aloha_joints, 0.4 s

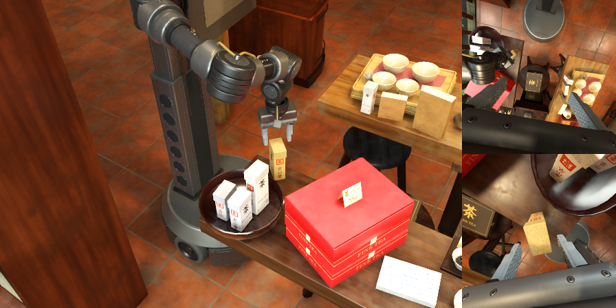R joints 87 23 -113 116 -69 -12 45, 420 -165 157, 0 0 -100, -71 -71 0, 64. L joints 161 2 -122 103 -40 62 -160, 386 23 610, 0 0 -100, 0 100 0, 110. Torso joints 813. Camera 1010 -1127 1187, -45 56 -69, 82 57 -7
[2.802, 0.030, -2.125, 1.799, -0.691, 1.085, -2.786, 1.00, 1.519, 0.405, -1.969, 2.017, -1.203, -0.216, 0.792, 0.58, 0.813]

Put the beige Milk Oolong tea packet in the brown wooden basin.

[2.798, 0.031, -2.123, 1.806, -0.690, 1.075, -2.781, 1.00, 1.428, 0.391, -2.019, 1.919, -1.130, -0.290, 0.704, 0.58, 0.816]
